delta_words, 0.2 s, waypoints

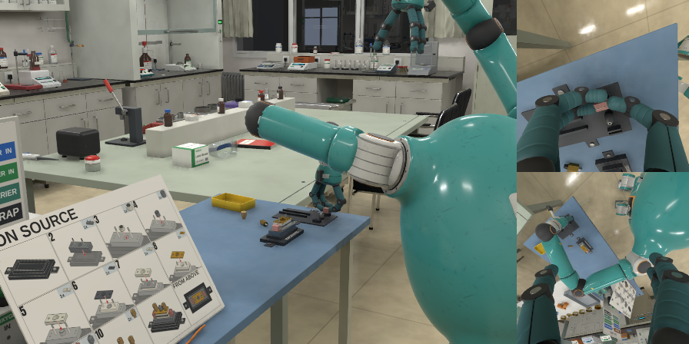R 342 60 1516, -23 97 -12, 48 1 -88, 126, tips 0 -75 146, 12 74 147, -12 74 147. L 202 551 1702, 0 100 0, 61 0 -79, 6, tips 0 14 129, 12 -3 125, -12 -16 131. Base. Camera 567, 0 24 97, 100 1 0

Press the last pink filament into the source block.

R right 0 tipaway 0m500500500 L up 2 close 6t500494496i500497502m500511495 B500500499
